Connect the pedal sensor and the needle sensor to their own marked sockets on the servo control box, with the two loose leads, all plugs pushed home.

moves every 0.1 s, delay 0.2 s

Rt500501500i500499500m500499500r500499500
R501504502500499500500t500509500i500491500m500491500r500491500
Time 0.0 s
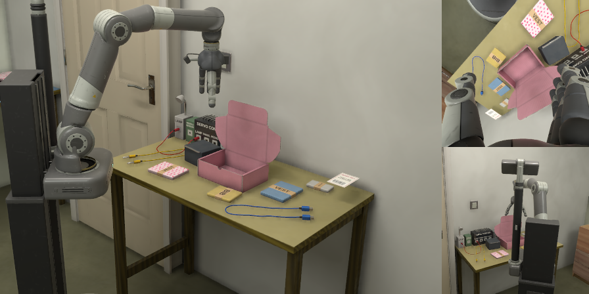C521 R493649782500600500494500600152t500408676i530590678m500590678r470590678e413577724

R502512505500497500500t500512500i500488500m500488500r500488500
R505523510500493500500t500511500i500489500m500489500r500489500
R507533514500489500500t500503500i500502500m500502500r500502500
R507541516500485500500t500505502i500499501m500499501r500499501
R508546516500481500500t500499499i500497499m500497499r500497499
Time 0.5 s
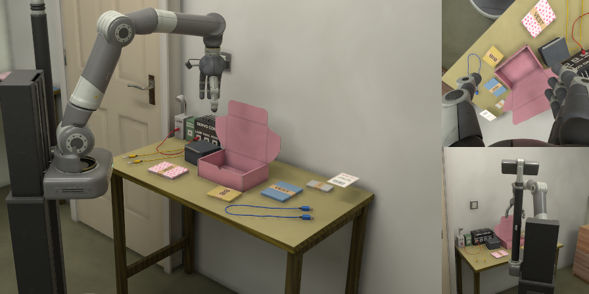C521 R495656785500600500486500599135t500419677i530578679m500578679r470578679e416578725

R507548515501478499500t500502499i500497499m500497499r500497499
R506549514501476499500t500502498i500498499m500498499r500498499
R506549512501476499500t500506501i500498501m500498501r500498501
R505551511501478500500t500515503i500492502m500492502r500492502
R504551508500481500500t500501500i500498500m500498500r500498500
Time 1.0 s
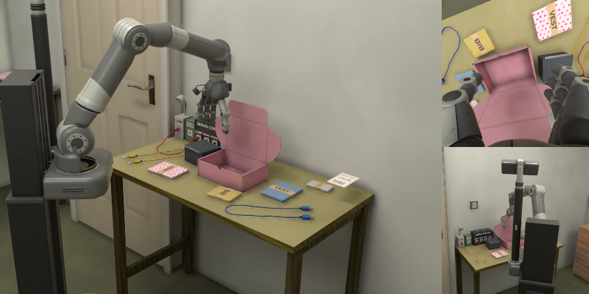C521 R499683794500600500449500586132t500421676i530577678m500577678r470577678e428585730

R503551505500483499500t500507501i500495500m500495500r500495500
R501550504501488499500t500494498i500503499m500503499r500503499
R501548503t500495498i500503499m500503499r500503499
R501541501501499499500
R500531500
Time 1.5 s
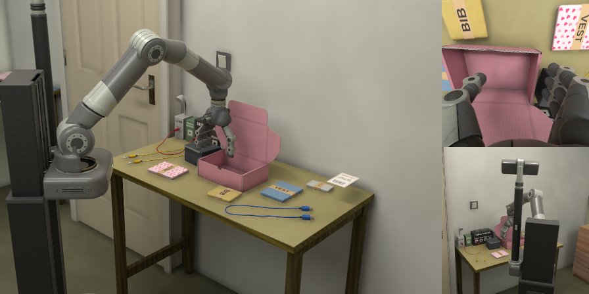C521 R500711797499600500425500566122t500427677i530573679m500573679r470573679e440595734

R501518498
R504507495t500499500
R505501493500499500500
R504499492500497500500
R503499494500497500500
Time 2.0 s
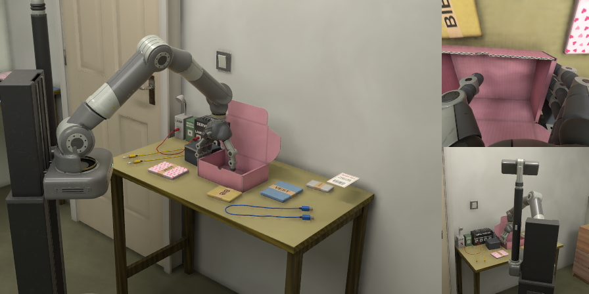C521 R502723796500600500425500566129t500423676i530576678m500575678r470575678e446600736

hold
hold
R500500500
R500500497500498500500
R501500494500497500500
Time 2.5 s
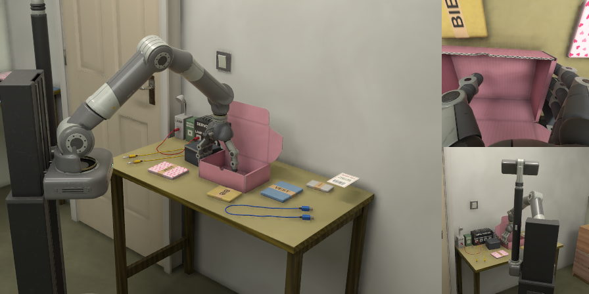C521 R503723795500600500423500563130t500422676i530576678m500576678r470575678e446600734

R502500491500496500500
R503500489500494500500
R503500487500493500500
R503500486500493500500
R503500486500493500500
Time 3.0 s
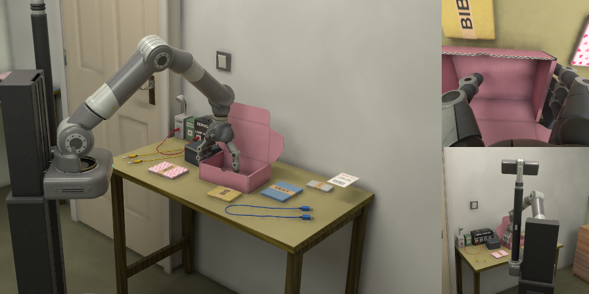C521 R504723790500600500418500557130t500422676i530576678m500576678r470576678e446599732

R504499487500494500500
R504499490500495500500
R502500493500496500500
hold
R500500499
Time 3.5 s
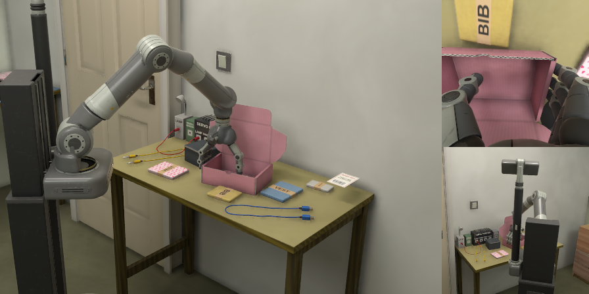C521 R505723784500600500412500547130t500422676i530576678m500576678r470576678e446598727

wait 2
R498491502t500503500i500498500m500498500r500498500
R493482505t500509502i500495501m500495501r500495501
R484474511500502500500t500516503i500491502m500491502r500491502
R476471518500506500500t500520502i500490502m500490502r500490502
R470473524501516499500t500498500i500500499m500499500r500499500
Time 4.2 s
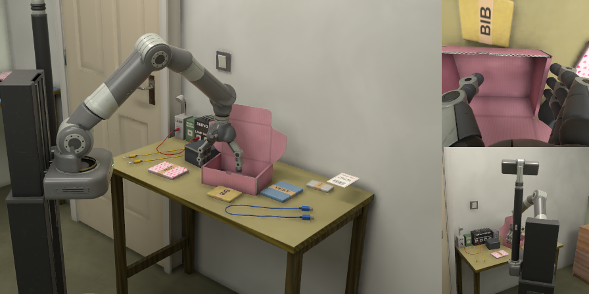C521 R504719784500600500411500546127t500424676i530574678m500574678r470574678e444596726

R468480527502526498500t500499500i500499500m500499500r500499500
R471486527503531498500t500488498i500506499m500506499r500506499
R475490526503532498500m500504499r500504499
R478494527502532498500t500494498
R480496528502532497500
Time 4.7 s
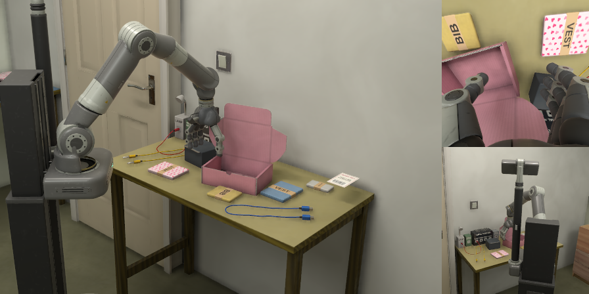C521 R489707797504600502434501575114t500431678i530569679m500569679r470569679e431587731

R483498530502532497500
R485499532501532497500
R491502536500532497500
R496504539500531496500
R501506536500526497500
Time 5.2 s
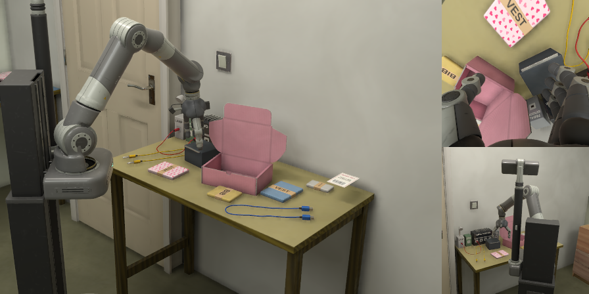C521 R479704814511599501490500600123t500426676i530572679m500572678r470572678e423586742

R505506530500518498500
R505504517500509498500
R502501505
R500499499501500500500
hold
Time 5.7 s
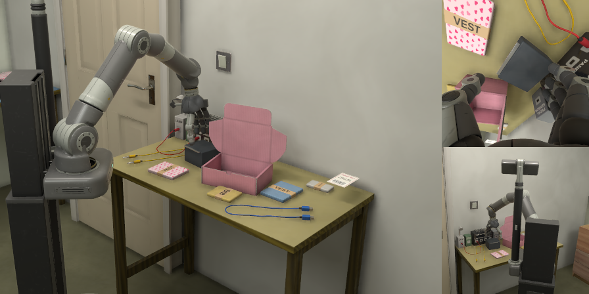C521 R480707831515599494532501595123t500426676i530573679m500572678r470572678e424595758

R501501500500501500500t500497500i500503500m500503500r500503500
R501502505500506499500t500495500i500504500m500504500r500504500
R502504509500513499500t500496500
R503508512499519498500
R503510512499523498500
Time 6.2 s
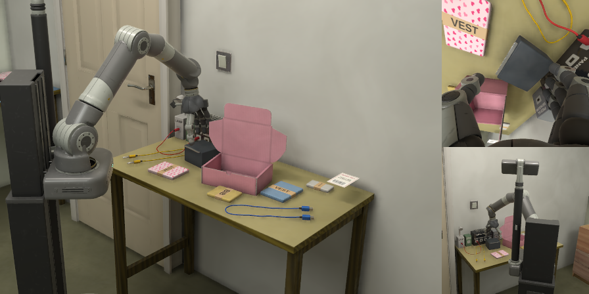C521 R480707831515599494536500593127t500424676i530575679m500574678r470574678e424596759

R503513510499525498500
R503516508499524498500
R502521506499516499500
R500524504499507499500
R501522501
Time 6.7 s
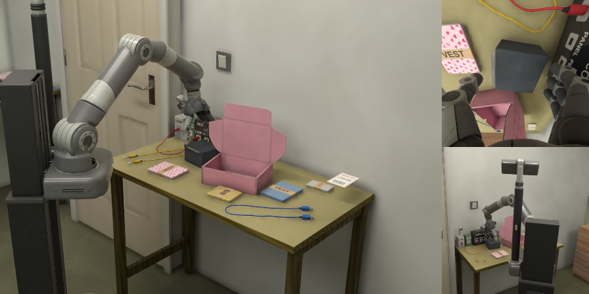C521 R482714837514598486572500570131t500421676i530576679m500576678r470576678e425605770

R500517501
R500509500
hold
hold
hold
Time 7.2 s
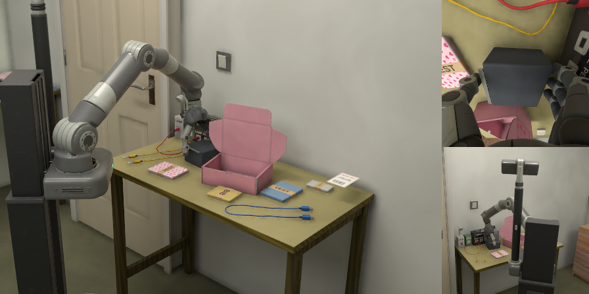C521 R482724838514598484576500565131t500421676i530576679m500576678r470576678e426611775

Rt500506500i500497500m500497500r500497500
Rm500496500r500496500
Rt500506500i500496500m500496500r500496500
Ri500496500m500496500r500496500
Rm500496500r500496500
Ri500496500m500496500r500496500
Rt500502500i500496500m500495500r500495500
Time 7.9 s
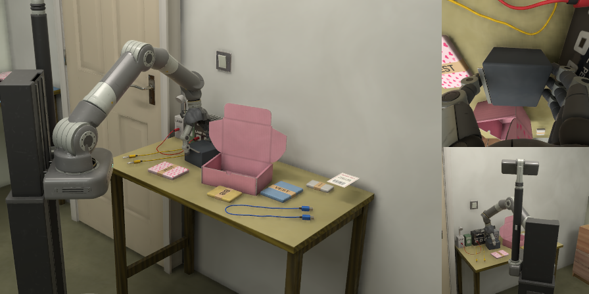C521 R482724838514598484576500565120t500427676i530571679m500571678r470571678e426611775

Rt500503500m500495500r500495500
Rt500503500i500496500m500495500r500495500
Rt500499500i500496500m500501500r500500499
Rt500498500i500496500m500501500r500501500
Rt500502500i500501500m500499500r500499500
Rt500509501i500498500m500495500r500495501
Rt500515501i500495500m500492500r500492501
Rt500516502i500493501m500491501r500491501
Rt500515501i500492501m500491501r500490501
Rm500490501
R500500500
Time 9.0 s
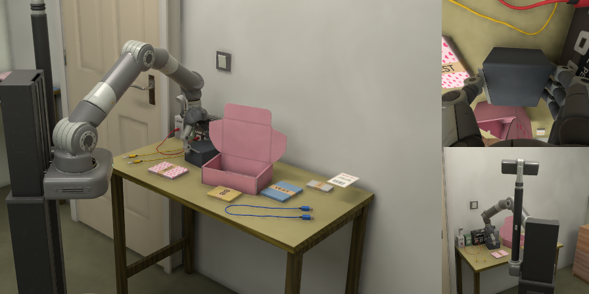C521 R482724838514598484576500565112t500431676i530566678m500566678r470566678e426611775

hold
R499500499
R499500497
R499500495500500501500
R498500494
R498500494i500490501
hold
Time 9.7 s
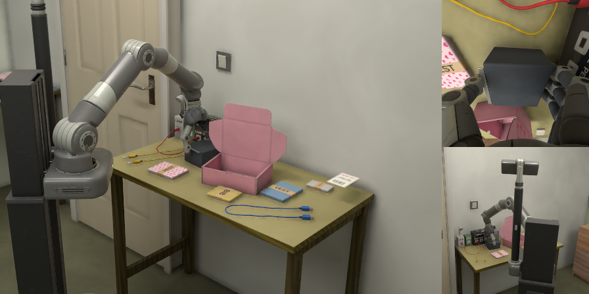C521 R482724838514598485576499565111t500432676i530567678m500567678r470567678e426610774

hold
hold
R499500494500499500500
R499500490
R497500484
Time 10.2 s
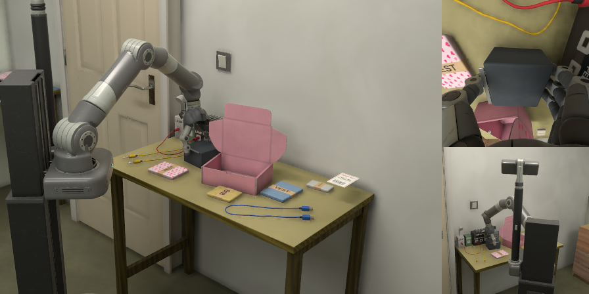C521 R481724837514598485576499565111t500432676i530567679m500567678r470567678e426609773

R496500479499499501500
R495500476t500510501m500486501r500487501
R495500475499500500500
R496500476499499500500
R496500477
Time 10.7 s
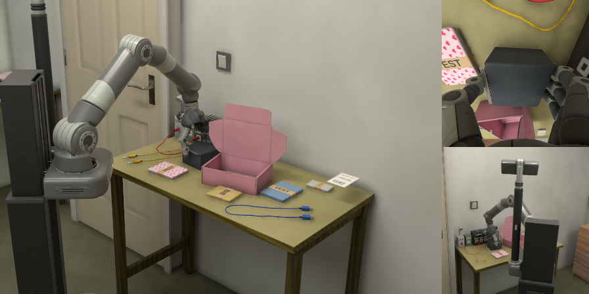C521 R479724831515598486573499568111t500434676i530568679m500568678r470568678e425604769

R497500480499500501500
R497500484
R498500489
hold
R500500494
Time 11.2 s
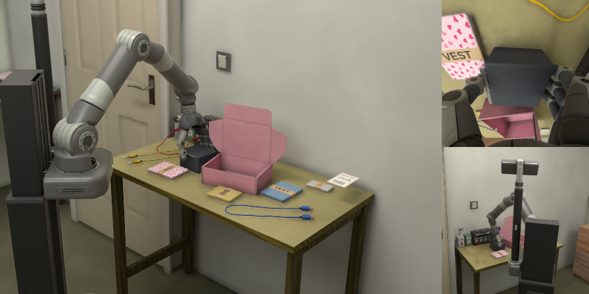C521 R477724823515598486572499570110t500434676i530568678m500568678r470568678e423599765

hold
Ri500494501m500487501r500494501
Rt500506502i500500501m500493502r500499501
Rt500498504i500515499m500505503r500516499
Rt500483502i500536493m500515502r500545488
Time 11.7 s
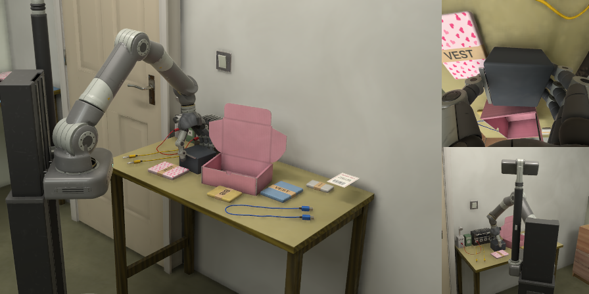C521 R477724822515598486572499569111t500433676i530567679m500567678r470567678e423599764

Rt500477499i500550481m500517500r500552480
Rt500482499i500535485m500513499r500537483
Ri500519488m500511498r500519487
Rt500496499i500510492
Rt500496498i500508494r500505496
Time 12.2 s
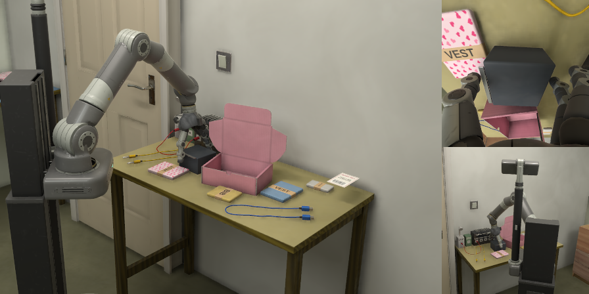C521 R477724821514598485572500569147t500413678i530613666m500584680r470616663e423599764

R500499500t500501498i500507495m500497499
R500496500t500509499m500488500
R499493500t500511499
R498489501t500510499m500489499
R497485502t500508499m500489499
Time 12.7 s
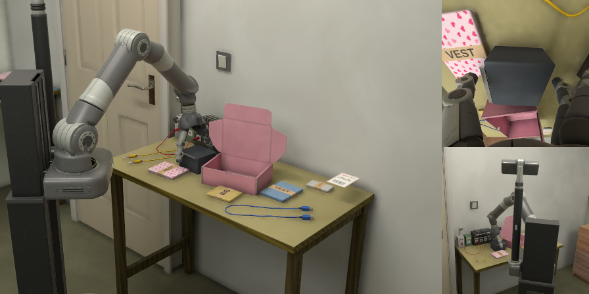C521 R477723821514598485572500569150t500412677i530625657m500586679r470625657e423599764

R493483503t500507500m500489500
R487482506t500506500m500488500
R480483509500503500500t500507500m500487500
R475487511500507500500t500507500m500488500
R472491513500513500500t500508500m500488500
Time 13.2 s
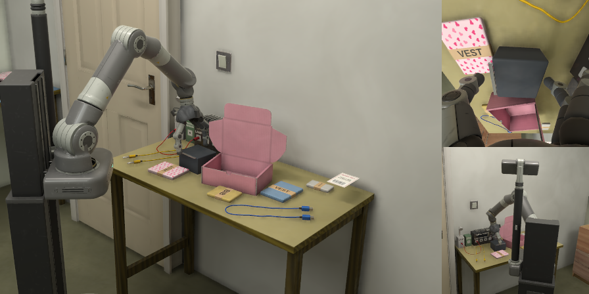C521 R474715823514598485572500569119t500426676i530625657m500568678r470625657e420595762

R471495513500519500500t500508500m500488500
R472498512499522500500t500509500m500488498
R473499510499523501500t500509500m500488492
R475500509500523501500t500510500m500488487
R477501508500523500500t500510500m500488485
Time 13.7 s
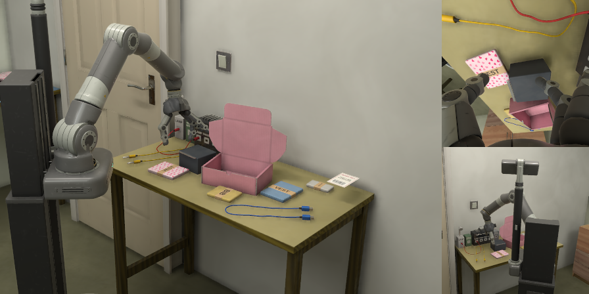C521 R459711830510598481589499546091t500435676i530625657m500549678r470625657e413595766

R478503508500523500500t500510500m500496493
R478503508500522500500t500509498m500497494
R479503507500523500500t500511491m500498497
R480503507500523500500t500512486
R479504507501523501500t500512483m500499499
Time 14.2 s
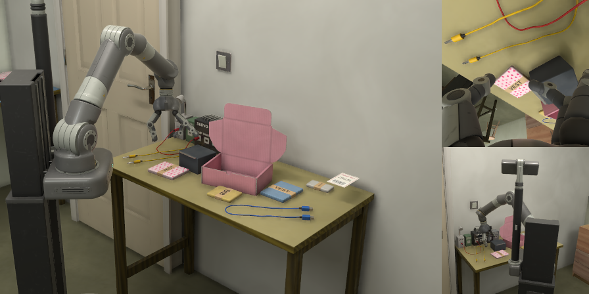C521 R445712835501598479600500503063t500448676i530625657m500535663r470625657e409597771

R479504507501522501500t500509492m500497499
R479505506500522500500t500507502i500497503m500490497r500495504
R479506506500523500500t500498503i500499500m500501500r500499500
R478507507500523500500t500499497i500500499m500503501r500501499
R478507507500523500500t500500496i500501498m500503501r500503498
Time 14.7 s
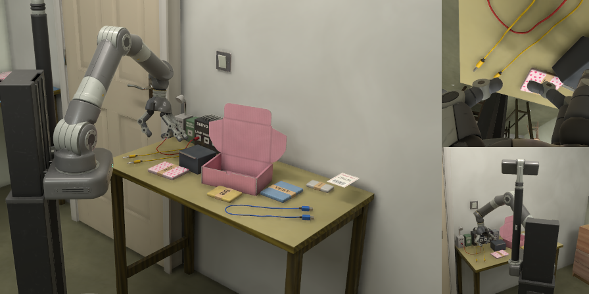C521 R434714839492598481591500459042t500465661i530625657m500530659r470624657e405598773

R477509507501523500500t500500497i500502498m500502501
R476511507501523500500t500500498i500501500
R475513507500521501500t500500499
R475515507500520501500m500501500
R479518506500515500500
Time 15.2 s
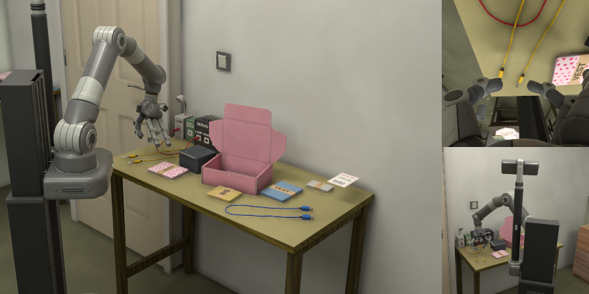C521 R421719843484598487564500423044t500465659i530625656m500532660r470625657e400598775

R484517505501509500500
R489516503501505500500
R494515501
R497512501
R499508501
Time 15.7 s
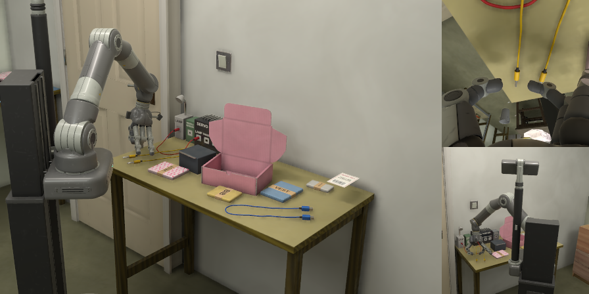C521 R410728847481598491543500410045t500465658i530625657m500533660r470625657e397600779

R499504500
hold
hold
hold
R500505496499496499500t500503500m500495500
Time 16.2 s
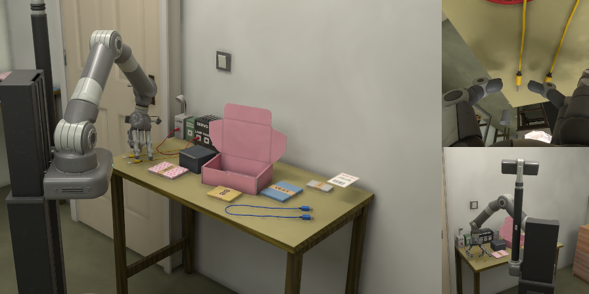C521 R409732847481598491543500410045t500465658i530625657m500533660r470625657e397602781

R499510492499491499500
R499514492499491499500t500504500m500495500
R500515493499492499500t500506500m500495500
R499514496m500495500
R499511499m500495500
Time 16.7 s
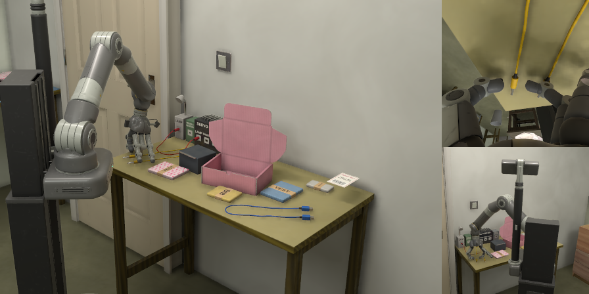C521 R409737844484598488552498415037t500468658i530625657m500528660r470625657e397604782

R500505499t500503500m500495500
Rm500495500
R501503499499500500500t500503500m500495500
Rm500495500
Rt500503501m500496501
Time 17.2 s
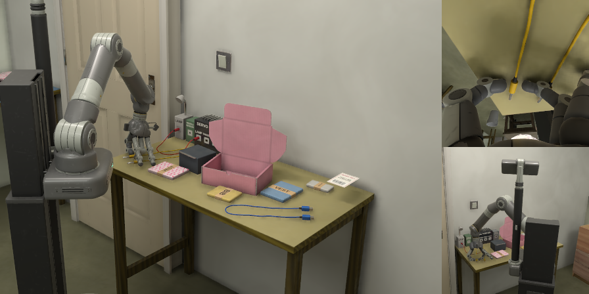C521 R409740844484598487555498416025t500472657i530625657m500521660r470625657e397605783

Rt500503501m500496501
Rt500504501m500496501
Rt500504501m500495500
Rt500504501m500495500
Rt500504501m500495500
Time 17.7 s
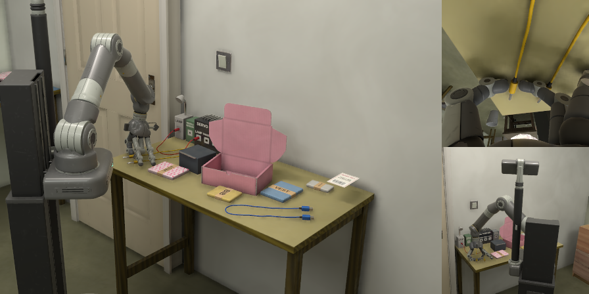C521 R409740844484598487555498416015t500477657i530625657m500515660r470625657e397606784

Rt500504501m500500501
Rt500499500m500498499
Rt500501499i500496504m500496497r500496504
Ri500492507r500492507
R500501499t500502500i500491508m500495498r500491507
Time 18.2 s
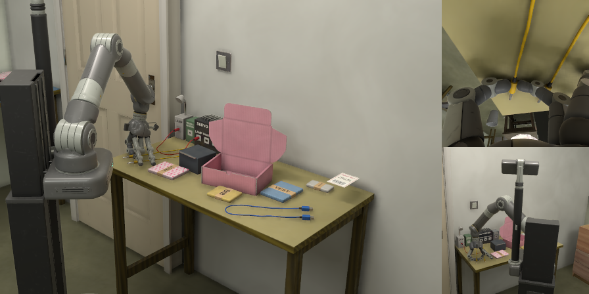C521 R409740844484598487555498417009t500479657i530625657m500512660r470625657e397606784

R500493499r500492507
R500482499500498500500i500490508r500494505
R502471500500486500500t500503499i500492506m500496499r500492505
R503465500499472500500r500495503
R504466502499465500500t500503499i500497502m500497499r500499500
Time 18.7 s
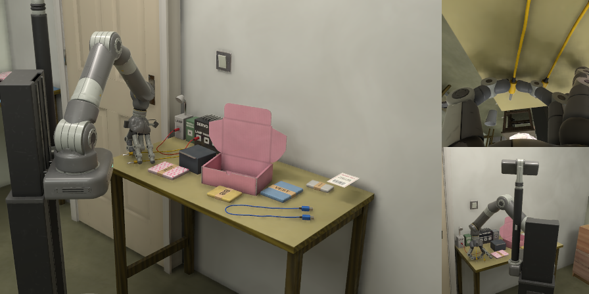C521 R409735843486598486559497419008t500479657i530615665m500511659r470614666e396604782

R505470502499462499500i500497502r500506496
R507473502499461499500i500497502m500496499
R509476502498461499500t500504498i500496502m500495498r500506496
R512480503499461498500i500496502
R514484505499461498500i500496502
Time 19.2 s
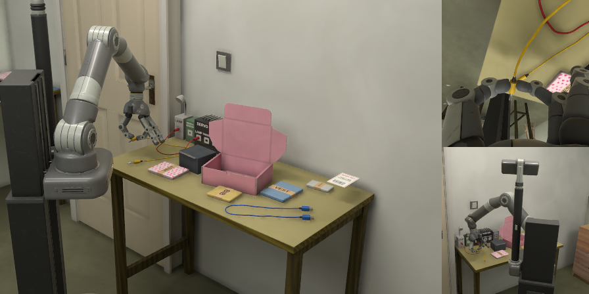C521 R412718844500598479597495476008t500479658i530610669m500511660r470611668e395598777

R517489506499462498500t500504499i500495503r500499500
R518494507500462499500i500494503
R519498508500461499500
R518499509501461499500r500495503
R518501510501462499500t500504498r500493504
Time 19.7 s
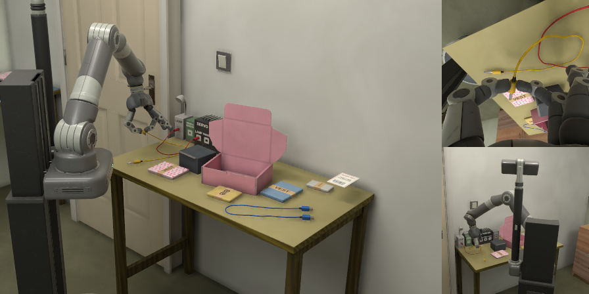C521 R422711847517597485587493549008t500480658i530602673m500511660r470610668e396595774

R518502510501462498500
R517501512502461499500r500495503
R516501513501461500500r500495502
R517501514501462499500
R517501515502461499500
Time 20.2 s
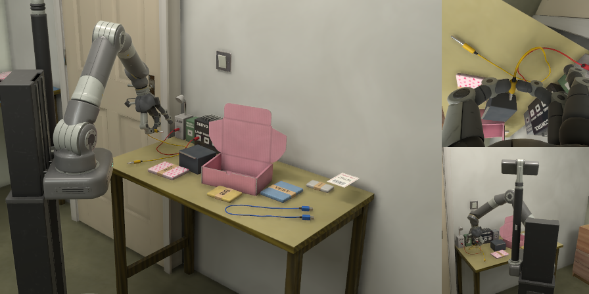C521 R432712854524597503529490595008t500480658i530600673m500511660r470603672e402593769

R517501516502461500500
R518502517502462501500
R518503519501463501500
R519504521501463501500
R521510524502466501500
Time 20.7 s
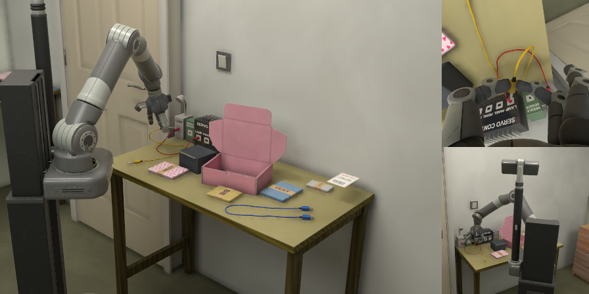C521 R441713863515597520457488589008t500480658i530600673m500511660r470600674e415595766

R525517528502471501500
R524526528501482500500
R521532525
R516526519501499500500
R512517514
